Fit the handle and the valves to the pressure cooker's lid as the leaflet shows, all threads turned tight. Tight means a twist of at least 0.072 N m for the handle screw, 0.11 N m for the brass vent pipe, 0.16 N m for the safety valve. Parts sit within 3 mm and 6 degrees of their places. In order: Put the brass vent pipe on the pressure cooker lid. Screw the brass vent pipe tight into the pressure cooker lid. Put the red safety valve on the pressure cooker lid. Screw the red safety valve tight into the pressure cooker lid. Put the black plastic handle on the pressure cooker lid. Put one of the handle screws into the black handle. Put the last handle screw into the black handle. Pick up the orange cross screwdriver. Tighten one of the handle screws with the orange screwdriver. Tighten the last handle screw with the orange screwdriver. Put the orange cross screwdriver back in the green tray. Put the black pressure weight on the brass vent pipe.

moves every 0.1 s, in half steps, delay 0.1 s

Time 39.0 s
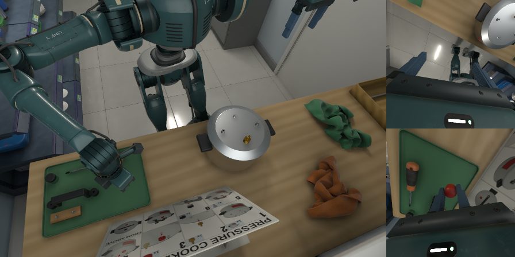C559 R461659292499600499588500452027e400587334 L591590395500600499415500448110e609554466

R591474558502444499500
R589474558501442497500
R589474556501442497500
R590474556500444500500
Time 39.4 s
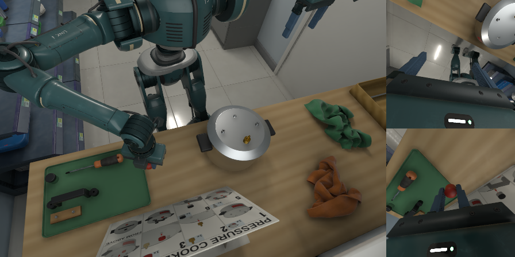C559 R481653305500600500600500495027e410582328 L591590395500600499415500448110e609554466

R591474558500444500500e570476474
R589474558502444499500e575472479
R589472558502444499500
R590472556500444500500
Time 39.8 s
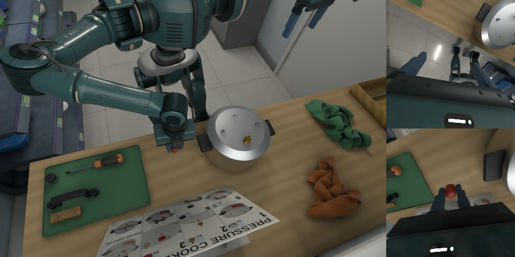C559 R501647319500600500593500538027e427577323 L591590395500600499415500448110e609554466

R590474556500444500500
R591474558502442499500
R591474558501442497500e590484501
R590474556499444498500e593482509
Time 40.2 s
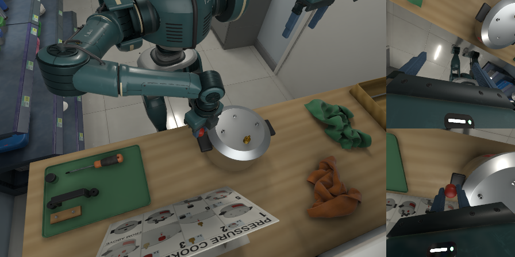C559 R522642332500600500567500574027e448574321 L591590395500600499415500448110e609554466

R590472556499444498500e595488515
R589474558500444500500e594494519
R586476555500446500500e589496525
R575478546500454500500
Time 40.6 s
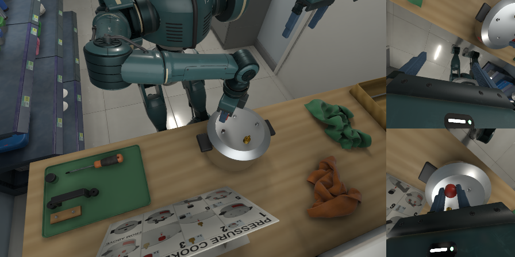C559 R542636345500600500530500595027e469571326 L591590395500600499415500448110e609554466

R557482537502464499500
R531490520501480497500
R510498505499494498500
hold
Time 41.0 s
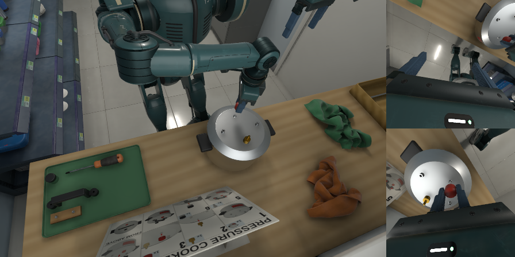C559 R550634350500600500513500599027e477572329 L591590395500600499415500448110e609554466

hold
hold
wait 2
R499520498
R499538498
